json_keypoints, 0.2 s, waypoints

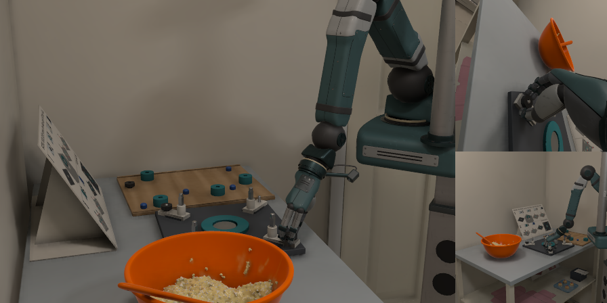R 191 443 45, 25 2 -97, -3 100 1, 31, tips 15 24 124, 24 69 126, 6 69 125. Base. Camera -313 1590 606, 48 -83 -28, -86 -50 0
{"arm": {"points": [160.7, 441.4, 160.8, 192.2, 418.2, 44.6, 190.4, 468.7, 45.0], "thumb": [14.7, 23.9, 124.3], "index": [24.3, 69.5, 125.9], "middle": [5.9, 69.3, 125.4]}, "base": [0.0, 0.0, 0.000]}

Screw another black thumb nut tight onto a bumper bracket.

{"arm": {"points": [155.6, 439.6, 159.5, 192.3, 417.9, 44.6, 188.1, 468.0, 44.7], "thumb": [14.8, 23.6, 124.3], "index": [24.3, 69.3, 125.9], "middle": [5.9, 69.4, 125.5]}, "base": [0.1, 0.0, -0.001]}
